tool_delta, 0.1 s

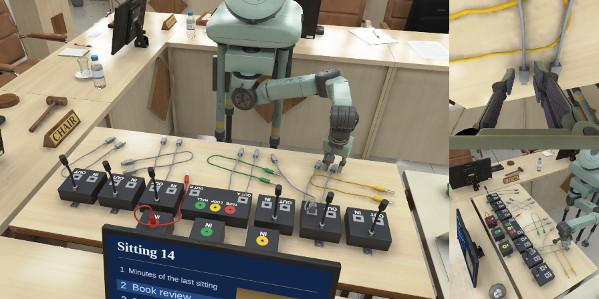R 389 795 981, 14 96 25, -86 -1 51, 32. Base. Camera 827, 1 60 80, 100 -1 0

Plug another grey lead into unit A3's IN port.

R503500510501500500468 B500500500
